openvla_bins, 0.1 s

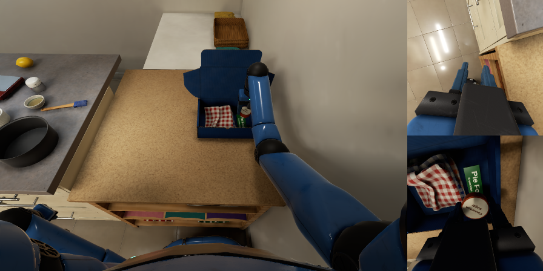R 200 -115 861, -1 54 84, 100 1 0, 54. L -518 286 592, -38 37 85, 45 -72 52, 31. Base. Head -3 54. Camera 752, 0 -58 -81

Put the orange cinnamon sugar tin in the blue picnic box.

127 129 133 125 128 128 137 128 128 128 128 128 128 84 128 128 128 128 128
